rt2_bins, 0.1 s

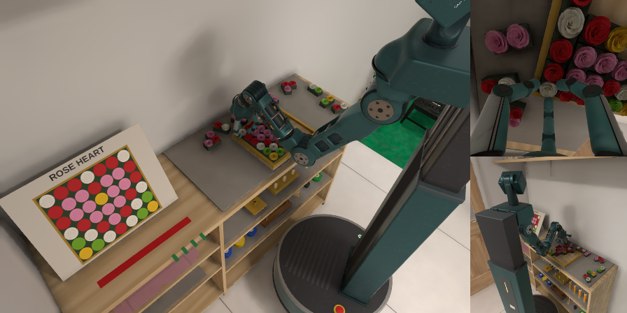R 518 -77 819, 0 1 -100, -83 56 0, 33, tips 0 -25 153, 21 12 152, -22 12 153. Base. Camera 129 765 1731, 29 -58 -76, -89 -45 0

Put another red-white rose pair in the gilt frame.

0 128 128 128 128 128 128 194 128 128 128 128 128 128 127 129 128 128 128 128
